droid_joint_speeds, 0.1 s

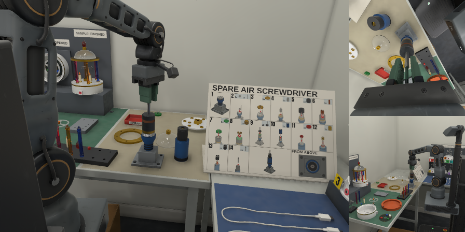R joints 33 1 106 0 73 -88, 373 -201 231, 0 0 -100, -82 57 0, 19. Torso joints 386. Base. Camera -341 -247 447, 93 -5 -36, -4 -100 5

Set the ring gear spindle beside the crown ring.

[0.00, 0.00, 0.00, 0.00, 0.00, 0.00, 1.00, 0.000, 0.000, 0.000, 0.00]
